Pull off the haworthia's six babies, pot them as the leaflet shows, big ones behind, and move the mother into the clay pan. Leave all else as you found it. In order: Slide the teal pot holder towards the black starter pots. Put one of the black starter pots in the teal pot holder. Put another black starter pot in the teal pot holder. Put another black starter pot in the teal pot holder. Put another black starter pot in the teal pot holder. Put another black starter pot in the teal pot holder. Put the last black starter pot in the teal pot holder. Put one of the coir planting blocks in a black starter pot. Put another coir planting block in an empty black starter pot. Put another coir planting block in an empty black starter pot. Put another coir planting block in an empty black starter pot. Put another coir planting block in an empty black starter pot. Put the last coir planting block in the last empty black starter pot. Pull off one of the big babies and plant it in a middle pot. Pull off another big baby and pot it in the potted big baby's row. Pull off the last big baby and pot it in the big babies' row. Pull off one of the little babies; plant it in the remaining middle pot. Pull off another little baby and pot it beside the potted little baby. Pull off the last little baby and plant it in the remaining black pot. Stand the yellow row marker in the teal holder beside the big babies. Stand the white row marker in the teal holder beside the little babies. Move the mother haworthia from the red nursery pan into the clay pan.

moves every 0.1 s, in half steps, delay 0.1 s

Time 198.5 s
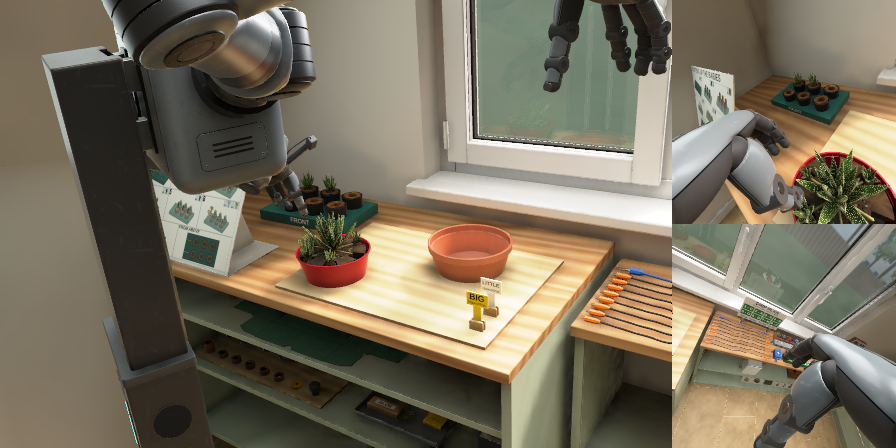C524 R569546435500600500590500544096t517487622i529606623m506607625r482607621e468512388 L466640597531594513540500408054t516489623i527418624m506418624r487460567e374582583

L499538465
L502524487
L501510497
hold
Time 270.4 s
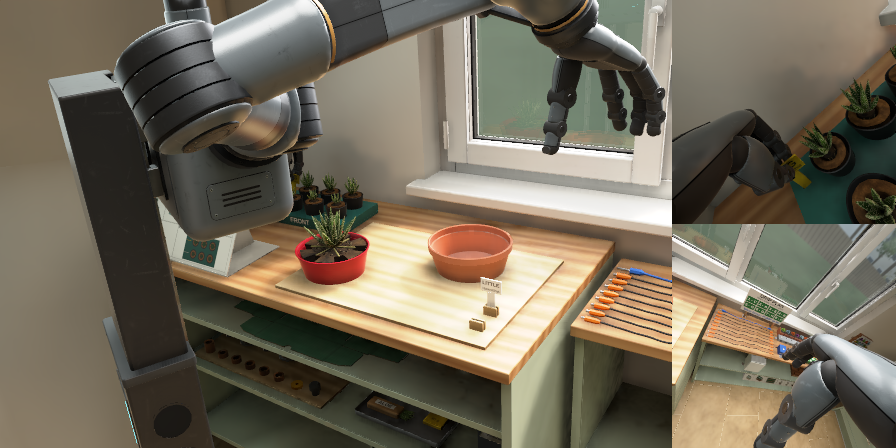C524 R570563436500600500590500544096t517487622i529606623m506607625r482607621e468530388 L454661720503599510433509426000t516462623i524447624m506449624r486457556e412579621

L490504507493500490500
L493508504493500492500
L498510501496500495500
L500510500t503480492
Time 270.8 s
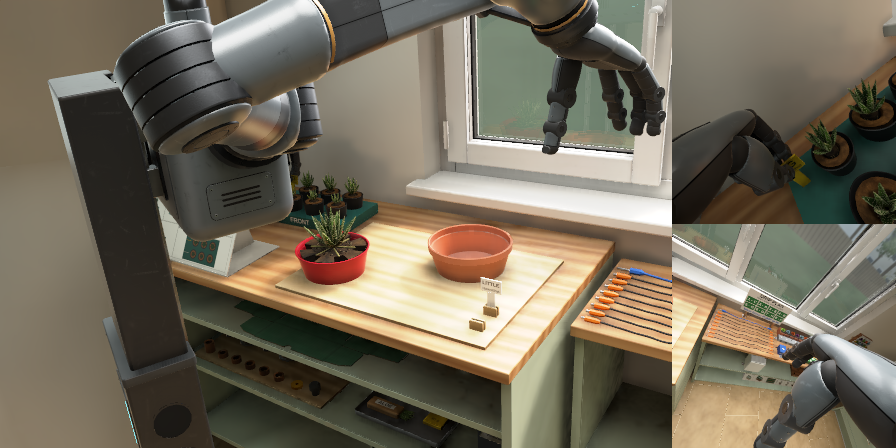C524 R569563436500600500590500544096t517487622i529606623m506607625r482607621e468530388 L453663720509599505434510426000t516462623i524447624m506449624r486457556e418582621

L499508503
L499510503
L500510500e543500503
L501508497e523500501
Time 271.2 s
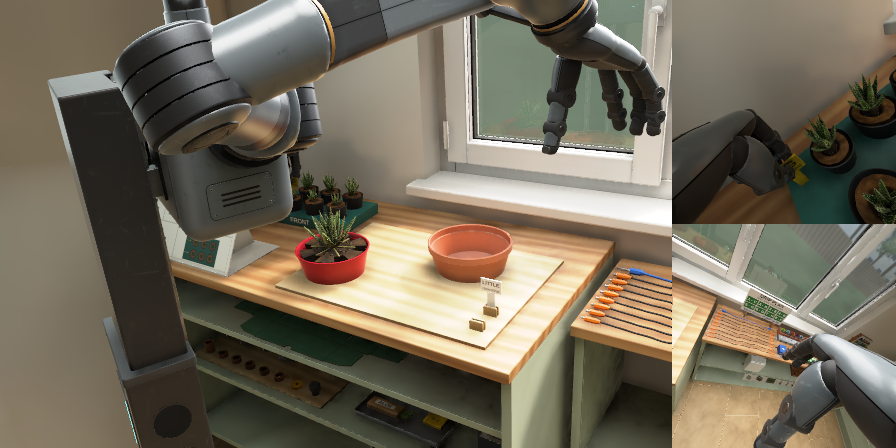C524 R569563435500600500590500544096t517487622i529606623m506607625r482607621e468530388 L453665721509599505434510426000t516462623i524447624m506449625r486457556e425584621

hold
hold
hold
L502502499t501488496i500506497m500506497
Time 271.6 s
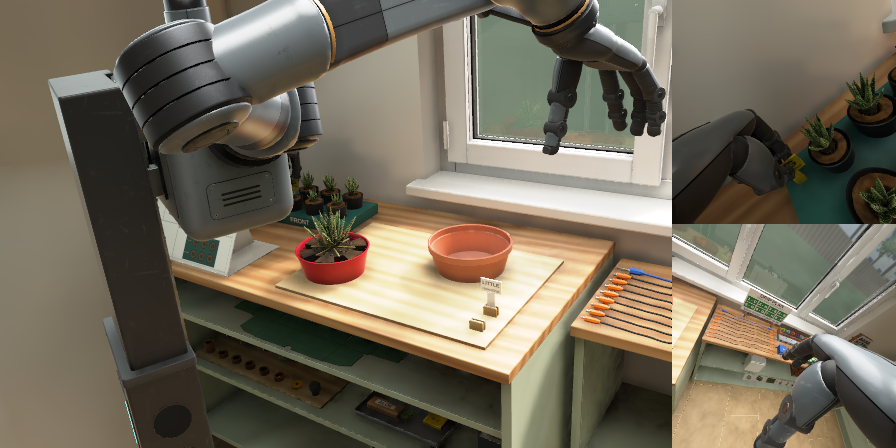C524 R569563435500600500590500544096t517487622i529606623m506607625r482607621e468530388 L453665720509599505434510426000t516462623i524447624m506449624r486457556e427583621

L502504499t500498500i500501500m500501500e499510496
Lt500501500i500499500m500499500e499512496
Lt500501500i500499500m500498500
L500504500t500502500i500498500m500498500
